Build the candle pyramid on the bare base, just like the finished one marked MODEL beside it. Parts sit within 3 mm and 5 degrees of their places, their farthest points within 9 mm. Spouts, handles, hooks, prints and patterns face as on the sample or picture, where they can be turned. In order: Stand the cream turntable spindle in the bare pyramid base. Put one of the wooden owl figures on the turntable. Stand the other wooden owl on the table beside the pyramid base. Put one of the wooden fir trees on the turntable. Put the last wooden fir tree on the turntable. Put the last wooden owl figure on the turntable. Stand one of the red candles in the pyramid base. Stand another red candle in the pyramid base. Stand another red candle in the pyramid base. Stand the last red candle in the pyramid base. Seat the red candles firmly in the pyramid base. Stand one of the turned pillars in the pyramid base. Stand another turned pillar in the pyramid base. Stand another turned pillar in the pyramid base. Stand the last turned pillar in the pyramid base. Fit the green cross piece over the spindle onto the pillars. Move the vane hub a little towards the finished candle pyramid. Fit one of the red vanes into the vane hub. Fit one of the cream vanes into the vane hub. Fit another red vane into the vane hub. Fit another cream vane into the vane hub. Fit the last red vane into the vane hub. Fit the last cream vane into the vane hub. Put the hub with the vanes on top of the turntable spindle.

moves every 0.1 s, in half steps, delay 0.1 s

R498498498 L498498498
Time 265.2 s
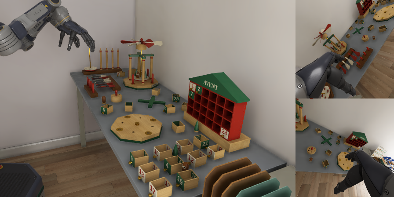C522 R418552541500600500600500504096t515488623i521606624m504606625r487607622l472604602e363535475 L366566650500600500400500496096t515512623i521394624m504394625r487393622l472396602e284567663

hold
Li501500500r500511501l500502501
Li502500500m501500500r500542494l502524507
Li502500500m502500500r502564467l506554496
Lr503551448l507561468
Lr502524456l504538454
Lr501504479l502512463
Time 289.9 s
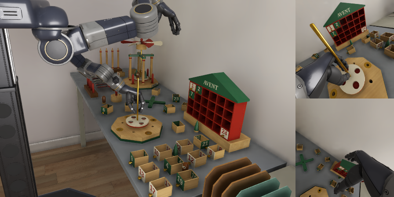C522 R520528539500600500590500543096t515488623i521606624m504606625r487607622l472604602e497511456 L491617505522595480407514465013t515467624i524438625m506440625r490458563l478461558e415585573

hold
L496496502t500504500i499497500m500496500r500501501
L491486515t500506500i499494500m500494500r500501501e493492515
L484478527i500495500e486486527
L482476529r500501501
L486478525
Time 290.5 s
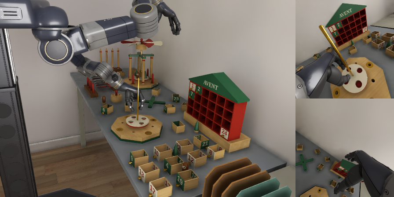C522 R520528539500600500590500543096t515488623i521606624m504606625r487607622l472604602e497511456 L489614508522595480407514465024t515473625i523433625m507434625r490459565l479461559e413584576

L491486513
hold
hold
hold
hold
Ri499500500m500493500r500499500
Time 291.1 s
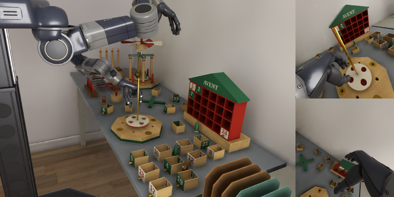C522 R520528539500600500590500543096t515488623i521606624m504606625r487607622l472604602e497511456 L487611511522595480407514465026t515474625i524433625m507433625r490460566l479461559e411583579

Ri497500500m500467494r500480501l501492504
Ri495500500m501444473r501448487l503463506
Ri495500500m502449457r502437457l507439486
Rm501472460r502458447l506446460
Rr502486460l505473455
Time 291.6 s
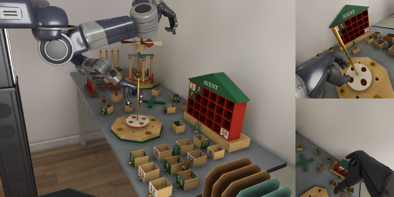C522 R520528539500600500590500543073t515488623i516605624m505547592r489545595l476552600e497511456 L487611511522595480407514465026t515474625i524433625m507433625r490460566l479461559e411583579

Rm501497492r501499487l501496473
Rm501499495r500500498l500500491
Rr500500498
Rt500507502i500487502r500500496l500500496 L495496512
Rt500512502i500483502r500500497 L487490533502500502500
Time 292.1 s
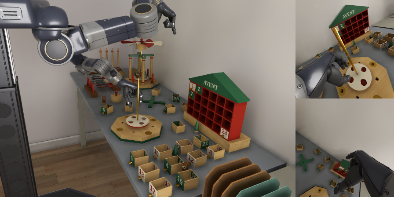C522 R520528539500600500590500543071t515488623i515605624m507543575r490540568l479538563e497511456 L487611512522595480407514465026t515474625i524433625m507433625r490460566l479461559e411583579

Rt500511501i500485501 L477482558504498502500
Rt500511500i500489500 L472476580504498504500e448472548
Rt500509500i500489500 L467474590504498506500e438462553
Rt500510500i500489500 L465474594506496506500e432458549
R490508501500498500500t500510500i500490500 L467474594506496506500e426460544
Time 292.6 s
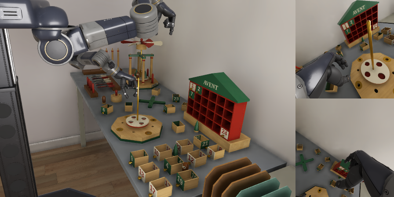C522 R520528539500600500590500543042t515505625i515581626m507543575r490540566l479539560e497511456 L481606532519597483407512464026t515474625i524433625m507433625r490460566l479461559e399577589

R475526510498492498500t500509500i500495500 L467472594506498506500e425456538
R456544519494486498500t500509500i500497500 L467470594506498504500e423452532
R440558527492480495500t500501499i500495499m500500499 L467472596506498504500e424450524
R431568531492478495500t501515498i502481496m500500497r500500498l500501498 L467472594506498506500e426452518
R429570533492478495500t500503500i500501500m499500500r500501500l501500500 L467472594506496506500e431452511
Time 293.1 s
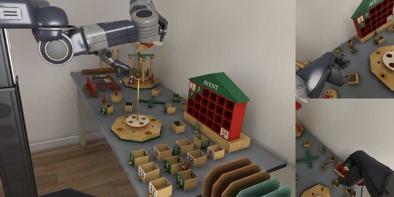C522 R510539544503600496584500554026t515516624i515572625m507543574r490540566l479539559e497516458 L471599558514598488408509462026t515474625i524433625m507433625r490460566l479461559e377565598

R431570533492476493500t501514498i501492498m500500499r500500499l500500499 L469472594504496506500e433452507
R431572531492476493500t499497501i499510502m500500502r500500501l500500501 L469472594504498506500e440454501
R429572531494476496500 L467472594506498506500e446458498
R429570531494478494500 L467472592506496504500e452462494
R429570531494478494500t500497500 L467472592506496504500e460466493
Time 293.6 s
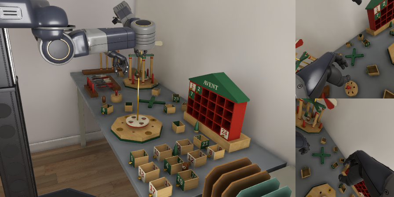C522 R491559553510599490570500571021t515522625i515572626m506543574r490540566l478539559e496524466 L462591585509599493409505460026t515474625i524433625m507433625r490460566l479461559e359552599

R429570531494476494500 L467474594506498506500e470470494
R431572531494476494500 L467474594506498506500e474474494
R431572531495476492500 L467472592506498506500e482474497
R429572531497478492500 L469472592504498506500e490478499
R430570529497478492500 L469472590504498504500e494482500
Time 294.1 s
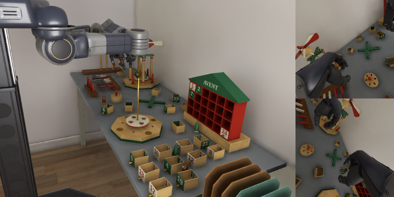C522 R472579563520597487552500585023t515520624i515573626m506543575r490540566l478539559e490532478 L453584612503600497409502458026t515474625i524433625m507433625r490460566l479461559e350544598

R432570529497476492500 L472476578506498504500e496488500
R431572531497476492500 L478482556e504490502
R429572531497478492500 L487488533
R430570529499478492500 L493494512502498502500
R430570529499476492500
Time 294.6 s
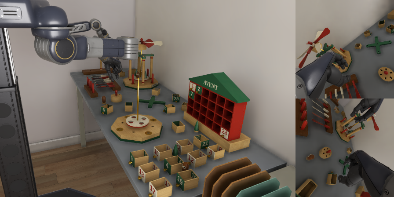C522 R453599572530595489533501594023t515520624i515573626m506543575r490540566l478539559e480540490 L447579629501600500410500457026t515474625i524433625m507433625r490460566l479461559e348540597

R432570529499476492500e445528540 L500498496
R432570529499478490500
R432568529501478490500
R440560525500480494500
R457544517500484496500
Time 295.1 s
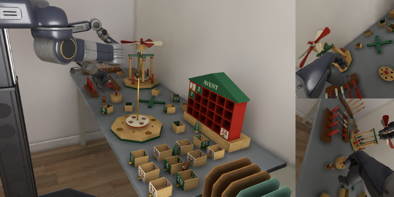C522 R435619581540591495512501599023t515520624i515573626m506543575r490540566l478539559e464549500 L447579629500600500410500456026t515474625i524433625m507433625r490460566l479461559e349540598

R473526508500490496500
R488510503
hold
hold
R500498496
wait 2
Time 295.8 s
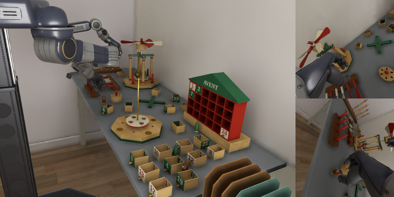C522 R430624583542590497506500600023t515520624i515573626m506543575r490540566l478539559e458553502 L447579629500600500410500456026t515474625i524433625m507433625r490460566l479461559e349540598

L498498496
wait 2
R508512497502502500500t500503500i500498500
R516528497t500506499i500495499m500500499r500500499e500510496
R518534497t500501500i500498500r500500501e498510496 L500498496
R514530497t500501500r500500501
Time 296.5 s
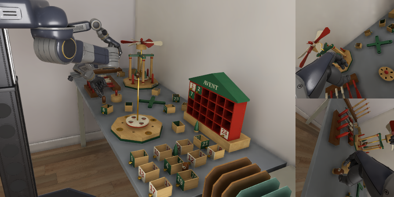C522 R433628583542591497507500600018t515524624i515570625m506543574r490540566l478539559e458554501 L447579629500600500410500456026t515474625i524433625m507433625r490460566l479461559e349540598

R512528497
R510522497t500503500i500495500m500500501
R506512496t500504500i500494500
R502506496500502500500t500504500i500494500
Rt500504500i500494500r500500499
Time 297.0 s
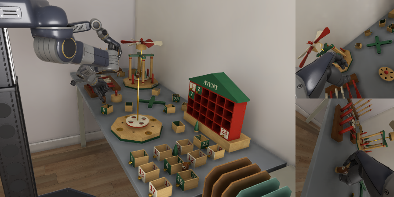C522 R436634583542591497507500600014t515526624i515566626m507543574r490540567l478539559e458557500 L447579628500600500410500456026t515474625i524433625m507433625r490460566l479461559e349540598

Rt500504500i500494500
Rt500504500i501493500
Rt500503499i500495498m500500499
Rt500505499i501495498m500500497r500500497l501500498
hold
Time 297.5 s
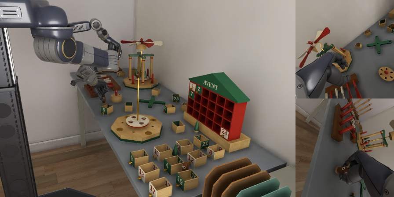C522 R436634583542591497508500600011t515527625i515562626m507543574r490540566l478539559e458558500 L447579628500600500410500456026t515474625i524433625m507433625r490460566l479461559e349540598

Rm500500497r500500497l501500497
Rm500500497r500500497
Rm500500497l500500498
Rt501506498m500500497r500501498l500500498
Rm500500497r500501498l500501498
Ri500495498
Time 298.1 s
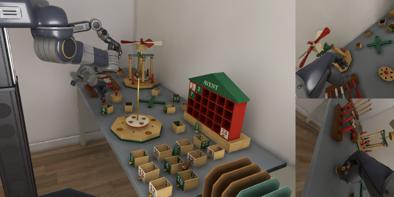C522 R436634583542591497508500600010t515528624i516562626m507543568r490541561l479540555e458558500 L447579628500600500410500456026t515474625i524433625m507433625r490460566l479461559e349540598

hold
hold
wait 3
R498496496
hold
R500498496
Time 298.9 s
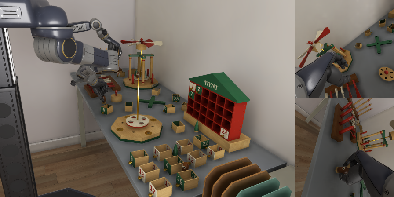C522 R435634583542591497507500600010t515528624i515562625m507543567r490541560l479540554e458558500 L447579628500600500410500456026t515474625i524433625m507433625r490460566l479461559e349540598

hold
hold
R498484498
R498470498
R500468498
R500474496
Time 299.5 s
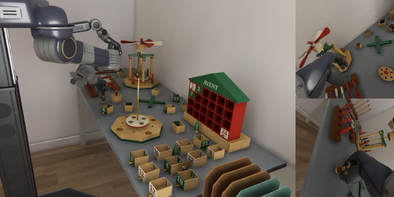C522 R435631583542591497508500600010t515528624i515562625m507543567r490541560l479540554e459556500 L447579628500600500410500456026t515474625i524433625m507433625r490460566l479461559e349540598

R500482498
hold
hold
hold
R509480483500502500500e518486495
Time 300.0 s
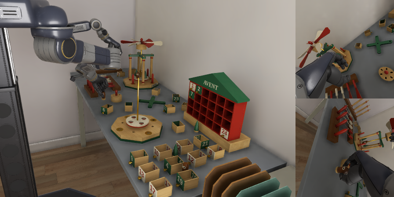C522 R436627583542591497508500600010t515528624i515562625m507543567r490541560l479540554e460555500 L447579628500600500410500456026t515474625i524433625m507433625r490460566l479461559e349540598

R523458466500504500500e541476485
R536444449500508500500e558472472
R545442433500512500500e565468465
R554452424500514500500e566474457
R556466418498514500500e564482449
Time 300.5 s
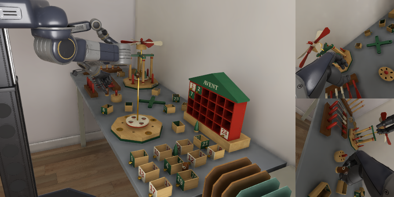C522 R444616570542591495514499599010t515528624i515562625m507543567r490541560l479540554e472549494 L447579628500600500410500456026t515474625i524433625m507433625r490460566l479461559e349540598

R559480414498514500500e561490442
R561492412498516500500e555492440
R563498413498516500500e551498434
R561500412500516500500e548500429
R561500412500516500500e544494427
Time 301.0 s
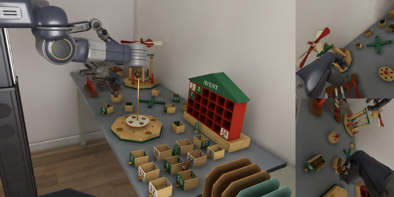C522 R461612547540591488528500596010t515528624i515562625m507543567r490541560l479540554e489546478 L447579628500600500410500456026t515474625i524433625m507433625r490460566l479461559e349540598

R561500414498516500500e538492427
R561504414498514500500e532494422
R559512414498514500500e528496418
R556522418498514500500e522500419
R552528424498514500500e516502425
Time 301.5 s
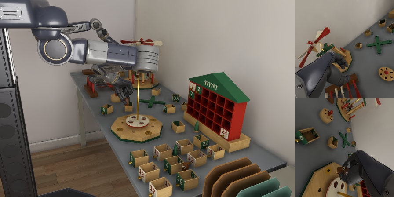C522 R478614524538591482541500591010t515528624i515562625m507543567r490541560l479540554e499544456 L447579628500600500410500456026t515474625i524433625m507433625r490460566l479461559e349540598

R541526441500510500500e509502440
R527522462500506498500e505504460
R512512481e501504484
R503504492500502500500e500500496
hold
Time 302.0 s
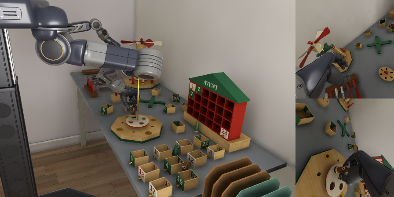C522 R486620512537591480547501588010t515528624i515562625m507543567r490541560l479540554e502545442 L447579628500600500410500456026t515474625i524433625m507433625r490460566l479461559e349540598

R500498498
hold
R500500498500504498500
R500502500500506498500
R498502500500504498500
R498504498
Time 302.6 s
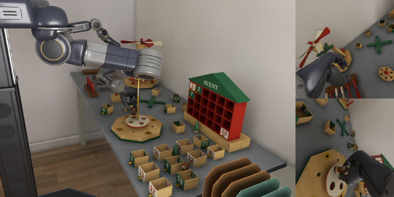C522 R486620512537590479549500587010t515528624i515562625m507543567r490541560l479540554e501546443 L447579628500600500410500456026t515474625i524433625m507433625r490460566l479461559e349540598

R498508498
R500510498
hold
hold
hold
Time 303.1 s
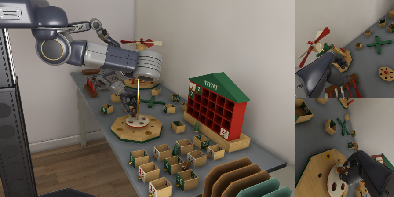C522 R486622513537590478550500587010t515528624i515562625m507543567r490541560l479540554e501547443 L447579628500600500410500456026t515474625i524433625m507433625r490460566l479461559e349540598

R498502498
R498504498500502500500
R498504498
Rt500504499i500496499r500501499
Rt500501500i500499500r500500499
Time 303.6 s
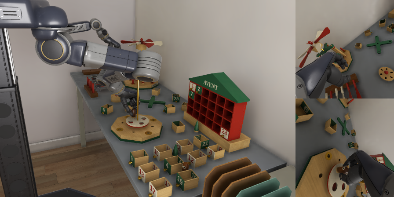C522 R486623513537590478551500586010t515528624i515562625m507543567r490541560l479540554e501548444 L447579628500600500410500456026t515474625i524433625m507433625r490460566l479461559e349540598

Rt500499500i500501500r500499500
Rt500498500i500502500r500500501
Rt500497500i500503500
Rt500497500i500504500
Rt500498500i500504500m500500502r500500501l500500501
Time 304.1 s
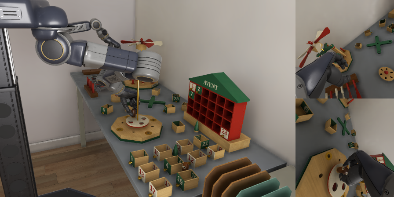C522 R486623513537590478551500586013t515526624i515565625m507543567r491541560l479540554e501548444 L447579628500600500410500456026t515474625i524433625m507433625r490460566l479461559e349540598

Ri500504500m500499503r500500502l500499502
R498494498t500497500i500505500m500499504l500498503
R490476503t500496500i500505500m500499503r499500502l501498503
R481456509m499501504r499500502
R479450510l500500502e503478518
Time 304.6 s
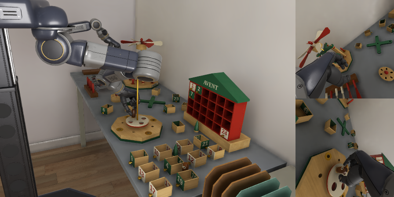C522 R485621513537590478551500586020t515522624i515572625m507542571r490541562l479539557e501547444 L447579628500600500410500456026t515474625i524433625m507433625r490460566l479461559e349540598

R481458507r500500502e501480518
R488474503r500500502e501490508
Rm500500501l500501501e502494502
hold
Rr500499501
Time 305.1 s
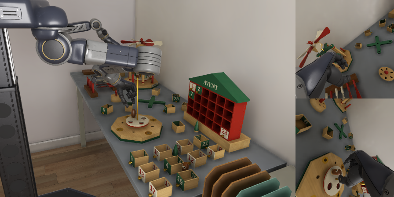C522 R482612515537590478551500586023t515520624i515574625m506543574r490541565l478539559e501544448 L447579628500600500410500456026t515474625i524433625m507433625r490460566l479461559e349540598

R500496498
R502472500502502504500t500504500i500495500m500500499r500500499l501500499
R504442502503506508500t500499500i499500500m500501500r500500501l501500500
R508418503505510510500t500504500i500496500m500500499r500500499l501500499e505464482
R510402503505512512500t500499500i500501500m500500501r500500501l500500501e506458480
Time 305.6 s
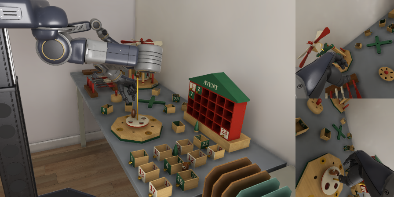C522 R482606516534592478553501585020t515522624i515571625m506543573r490540565l479539559e502541446 L447579628500600500410500456026t515474625i524433625m507433625r490460566l479461559e349540598

R510394503505512514500e503454482
R510392503505512512500e501456484 Le502502500
R512392499507512513500e501462482 Le502502502
R517396489509512515500e498466472
R527414462509512515500e499478440
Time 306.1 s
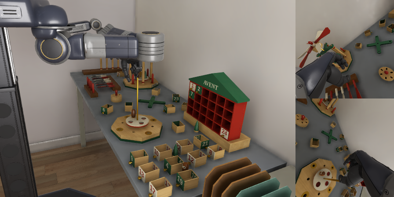C522 R485577517520596481562503579022t515521624i515573625m506543574r490540566l479539560e503529440 L447579629500600500410500456026t515474625i524433625m507433625r490460566l479461559e349540598

R537434435511510513500
R543464413511506511500
R546490403509504509500
R546504399508502507500e458544370
R544508401508502505500
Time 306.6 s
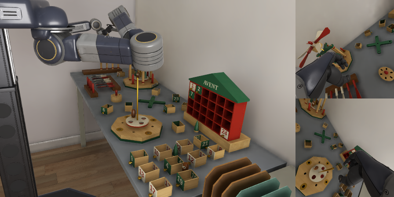C522 R495563500507599489567503574022t515521624i515573625m506543574r490540566l479539560e499532414 L447579628500600500410500456026t515474625i524433625m507433625r490460566l479461559e349540598

R544510401508502505500
R544510399508500507500
R544508399508502507500e418554413
R546508399508502505500e419546430
R546508399508500505500e422544446
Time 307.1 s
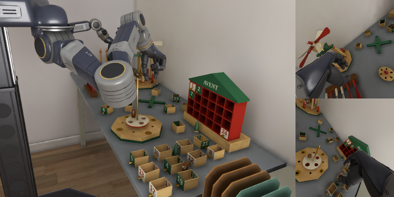C522 R507566473501600497568501573022t515521624i515573625m506543574r490540566l479539560e480547384 L447579628500600500410500456026t515474625i524433625m507433625r490460566l479461559e349540597

R544508401510500507500e429542462
R544508401508502507500e438536471
R544508401508502505500e449526480
R544510401508500505500e459518485
R544512401508500505500
